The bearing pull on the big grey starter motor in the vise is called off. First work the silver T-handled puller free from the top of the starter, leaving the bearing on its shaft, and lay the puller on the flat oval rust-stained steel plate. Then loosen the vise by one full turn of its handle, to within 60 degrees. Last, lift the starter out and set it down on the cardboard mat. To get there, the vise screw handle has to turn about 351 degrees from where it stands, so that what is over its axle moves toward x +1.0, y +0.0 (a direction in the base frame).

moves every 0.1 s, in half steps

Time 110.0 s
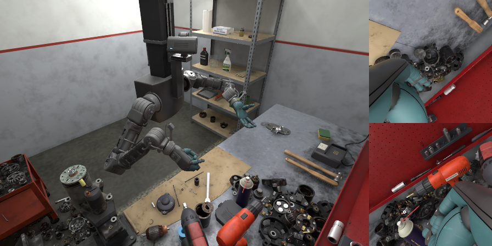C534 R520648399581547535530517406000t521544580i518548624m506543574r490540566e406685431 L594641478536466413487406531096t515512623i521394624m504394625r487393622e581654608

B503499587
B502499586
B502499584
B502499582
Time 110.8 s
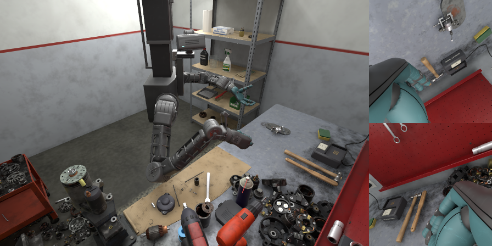C534 R578648438557547568569517430000t521544580i518548624m506543574r490540566e464685415 L609641542571466439474406522096t515512623i521394624m504394625r487393622e538654652

B501499566
B501499562
B501499558
B501499553
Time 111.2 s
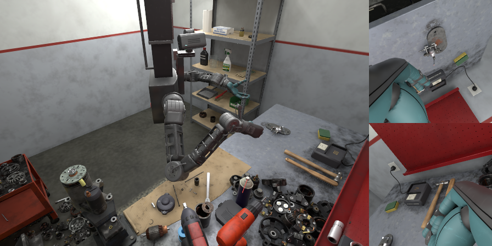C534 R595648459544547577581517443000t521544580i518548624m506543574r490540566e487685416 L607641567581466452471406517096t515512623i521394624m504394625r487393622e516654663

B501499548
B500500543
B500500539
B500500533
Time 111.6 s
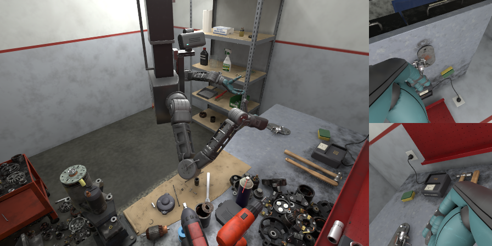C534 R603648474535547581586517453000t521544580i518548624m506543574r490540566e503685420 L603641582586466462469406514096t515512623i521394624m504394625r487393622e500654668

B500499528
B500499522
B501500517
B500500511
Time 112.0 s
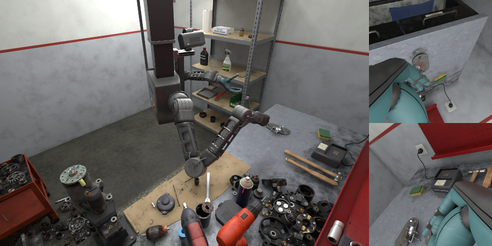C534 R608648484529547583590517459000t521544580i518548624m506543574r490540566e511685422 L600641591588466468468406512096t515512623i521394624m504394625r487393622e491654670

B500500506
hold
hold
hold
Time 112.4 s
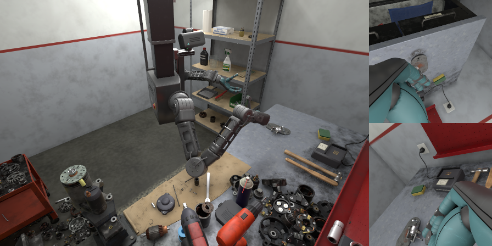C534 R608648484529547584590517459000t521544580i518548624m506543574r490540566e512685423 L599641592589466469468406511096t515512623i521394624m504394625r487393622e489654671

hold
Ri499502500
Rt499500510i499512503m500500506r500500502
Rt497488533i499527505m499508527r500499517
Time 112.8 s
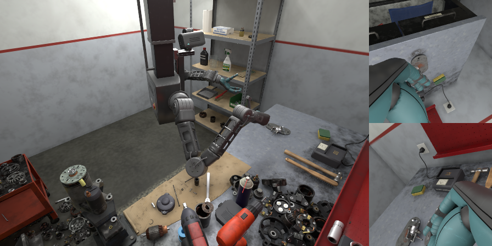C534 R608648484529547584590517459000t521544587i517555626m506543579r490540568e512685423 L599641592589466469468406511096t515512623i521394624m504394625r487393622e489654671

Rt495461543i502546502m498535546r498514542
Rt495449531i503541498m498558541r497546552
Rt497458510i503525497m499552521r497560536
Rt499477498i503514496m500530504r500547512
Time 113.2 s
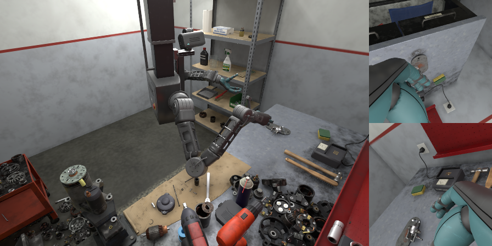C534 R608648484529547584590517459091t515493625i519600626m504600626r487589624e512685423 L599641592589466469468406511096t515512623i521394624m504394625r487393622e489654671

Ri502507498m500511500
Rt500496499m500504500r500512498
hold
R505502504496498499500t500509501i500489501m500492499r500493499
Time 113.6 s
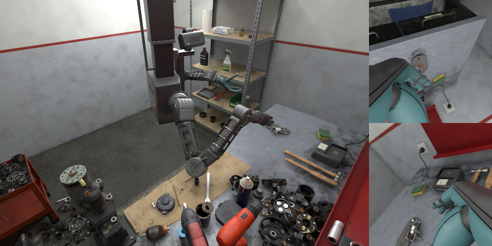C534 R608648484529547584590517459096t515488623i521606624m504606626r487605622e512685423 L599641592589466469468406511096t515512623i521394624m504394625r487393622e489654671

R521512514485490494500t500511501m500488499r500489500
R536520525477484487500t500514501i500487500m500488500r500489500
R544526529473482486500t500512500i500489500m500487501r500488500
R543526531471482485500t500512500i500488500m500488500r500489500
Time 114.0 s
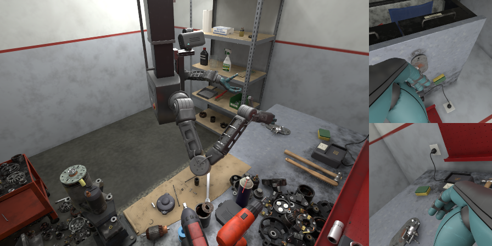C534 R614652489525556579594506467072t515503625i521589625m504591625r487591622e517680420 L599641592589466469468406511096t515512623i521394624m504394625r487393622e489654671

R541526531471480485500t500512500i500488500m500488500r500489500
R541526531471480485500t500511500i500488500m500488500r500488500
R543526531471480485500t500510500i500495500m500494500r500494500
R543524531471482483500t500502500i500495500m500495500r500495500
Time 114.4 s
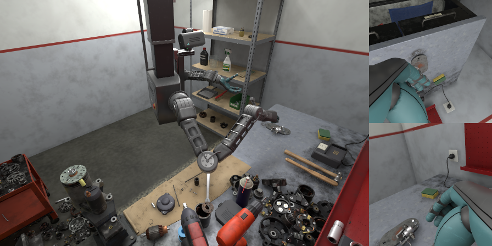C534 R624659496520571567598488483043t515518625i521576625m504577625r488577622e525672418 L599641592589466469468406511096t515512623i521394624m504394625r487393622e489654671

R541524531473482484500t500502500m500497500r500497500
R541526533473482486500t500502500m500499500
R541526531471482485500t499500500m500499500
R541526531471480485500t500504499i500498499m500498499
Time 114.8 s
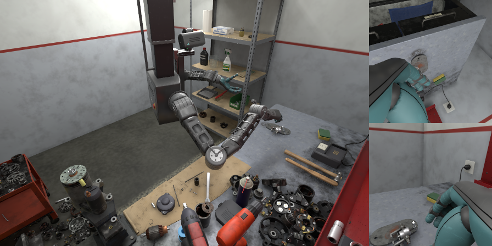C534 R631664501520581556597477498040t515519625i521573625m504575625r488574622e534666419 L599641592589466469468406511096t515512623i521394624m504394625r487393622e489654671

R541526531473480486500t500501500i500501500m500499500
R541526533473482486500i500501500
R541526533471482485500
R541526533471480485500
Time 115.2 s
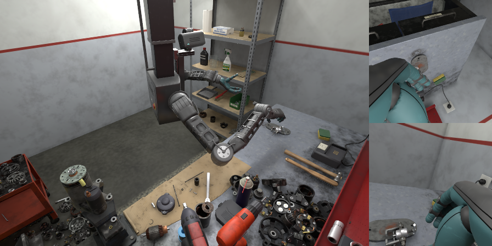C534 R641670508523589539593468520039t515520625i521573625m504574625r488574622e543667426 L599641592589466469468406511096t515512623i521394624m504394625r487393622e489654671

R541526533471480483500
R541528533471482483500
R541528533471482485500
R541526533471480485500
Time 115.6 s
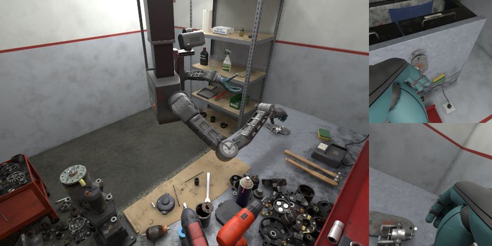C534 R650676514528593523585465539039t515520625i521573625m504574625r488574622e550668434 L599641592589466469468406511096t515512623i521394624m504394625r487393622e489654671

R541526533471480485500
R539528532473482486500
R539528532473482486500
R541528533471480483500
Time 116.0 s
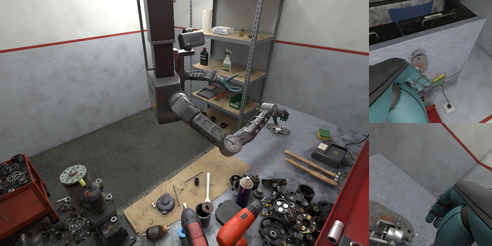C534 R658682521536593508574466558039t515520625i521573625m504574625r488574622e557668443 L599641592589466469468406511096t515512623i521394624m504394625r487393622e489654671

R541528533471480483500
R535524529475484486500
R520514516485490494500
hold
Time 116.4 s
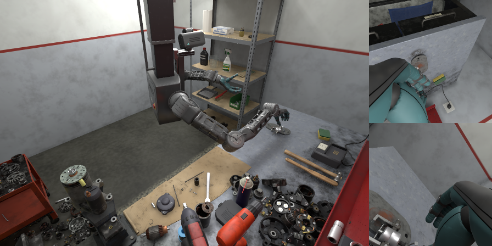C534 R665686525542591499566470569039t515520625i521573625m504574625r488574622e562668451 L599641592589466469468406511096t515512623i521394624m504394625r487393622e489654671

hold
hold
hold
R505524504503496497500
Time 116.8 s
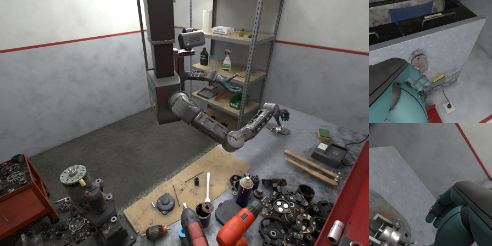C534 R665686525543591499565470570039t515520625i521573625m504574625r488574622e562668451 L599641592589466469468406511096t515512623i521394624m504394625r487393622e489654671

R512548508504490493500
R514564510505488491500
R516560509505488491500
R517554507504490493500
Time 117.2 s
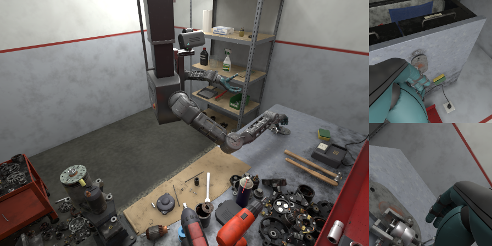C534 R668698527547588506557464574039t515520625i521573625m504574625r488574622e560671452 L599641592589466469468406511096t515512623i521394624m504394625r487393622e489654671

R519548506504494495500
R517540505
R515530504
R514522502
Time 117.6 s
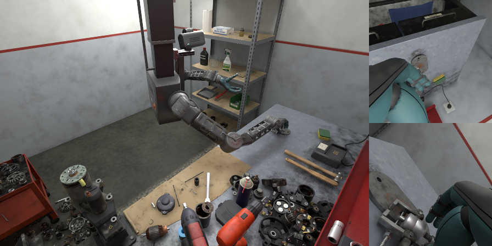C534 R672706528549587508555462574039t515520625i521573625m504574625r488574622e560673456 L599641592589466469468406511096t515512623i521394624m504394625r487393622e489654671

R510518501
R506512500
hold
hold
hold
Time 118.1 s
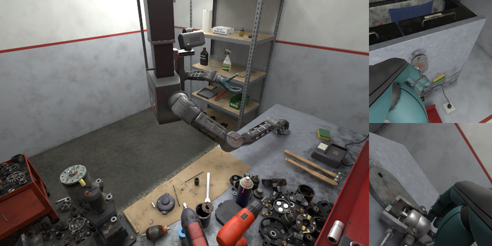C534 R673708528549587508555462574039t515520625i521573625m504574625r488574622e561673458 L599641592589466469468406511096t515512623i521394624m504394625r487393622e489654671

Rt500505500i500496500m500495500r500494500
hold
Rt500505500i500496500m500495500r500494500
Rt500505500i500496500m500495500r500494500
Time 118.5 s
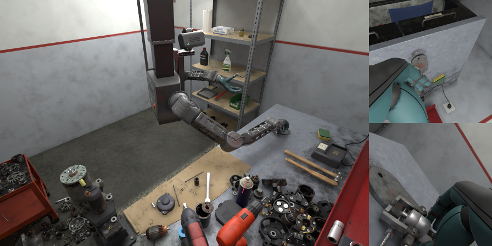C534 R673708528549587508555462574028t515525625i521569625m504568625r488567622e561673457 L599641592589466469468406511096t515512623i521394624m504394625r487393622e489654671

Rt500505500i500496500m500495500r500494500
Rt500505500i500496500m500495500r500494500
Rt500505500i500501500m500495500r500494500
Rt500504500i500502500m500495500r500494500
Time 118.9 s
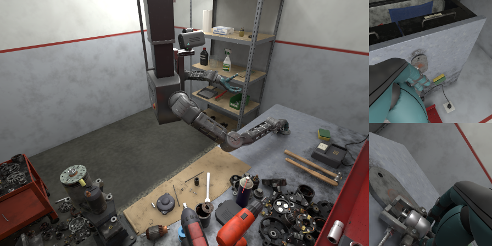C534 R673708528549587508555462574018t515532625i521567625m504562625r488560622e561673457 L599641592589466469468406511096t515512623i521394624m504394625r487393622e489654671

Rt500505500m500495500r500494500
Rt500505500m500495500r500494500
Rt500505500m500495500r500494500
Rt500505500m500494500
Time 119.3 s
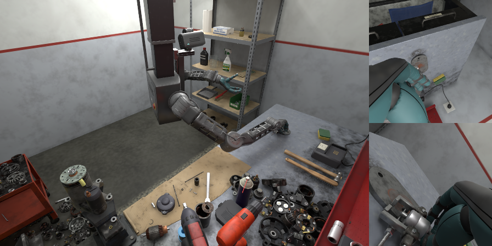C534 R673708528549587508555462574012t515536625i521568625m504557626r487553622e561673457 L599641592589466469468406511096t515512623i521394624m504394625r487393622e489654671

Rt500501499m500499499r500500499
Rt501510496i500494499m500497498r500505499
Rt502520492i500489497m500495496
Rt502522492i500488497m500493497
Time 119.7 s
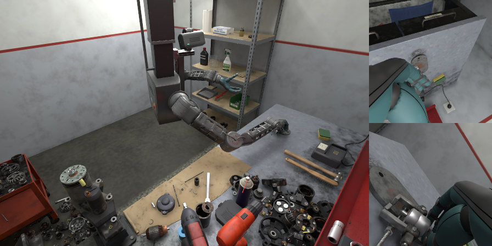C534 R673708528549587508555462574005t516540623i521565625m504556625r487556621e561673457 L599641592589466469468406511096t515512623i521394624m504394625r487393622e489654671

Rt502518492i500491497
Rt501517493i500490497m501492496
hold
hold
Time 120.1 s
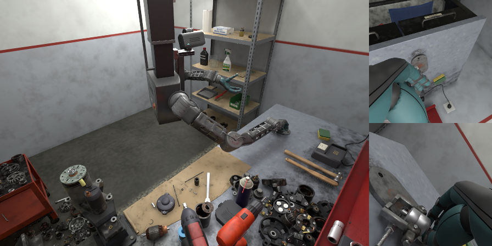C534 R673708528549587508555462574003t516542623i521564625m504555625r487556621e561673457 L599641592589466469468406511096t515512623i521394624m504394625r487393622e489654671

hold
hold
hold
hold
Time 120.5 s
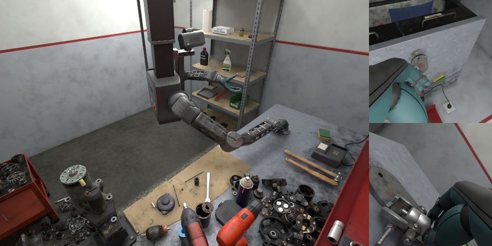C534 R673708528549587508555462574003t516542623i521564625m504555624r487556621e561673457 L599641592589466469468406511096t515512623i521394624m504394625r487393622e489654671

R500484500
R501470504
R509468513498498501500
R514478525495498503500t499509497m500494498r500499500
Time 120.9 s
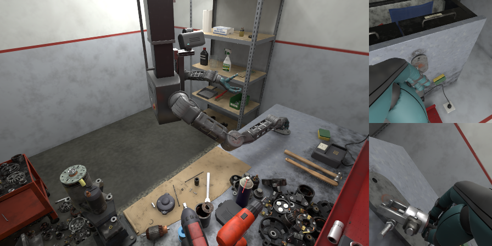C534 R673704530548587507555464575000t517547621i521559623m504553624r487556621e562672458 L599641592589466469468406511096t515512623i521394624m504394625r487393622e489654671

R515484534495500503500t499512495i499495498m500493497
R514488537495500503500t500515493i499493498m500492497
R515492535494500505500t501518491i500492497m501491496
R515494534495500503500
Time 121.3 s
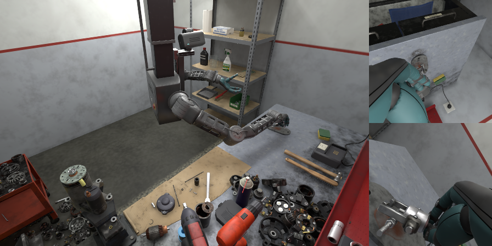C534 R676702537546589503556468577000t516547622i521558623m504552624r487556621e566669466 L599641592589466469468406511096t515512623i521394624m504394625r487393622e489654671

R513502529495500503500t500519491i500491497m501490495r500499500
R508512521
R505508512498500501500
Rr500499500
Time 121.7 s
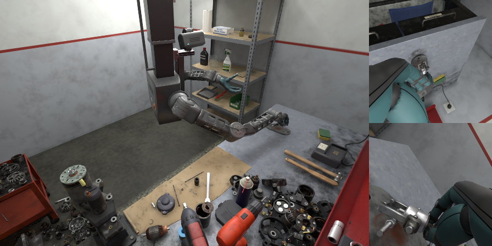C534 R678704541545589501556471577000t516547622i521558623m504552624r487555621e568668472 L599641592589466469468406511096t515512623i521394624m504394625r487393622e489654671

Rt500519490m501489494
hold
R500498500504500501500
R501502498512496501500
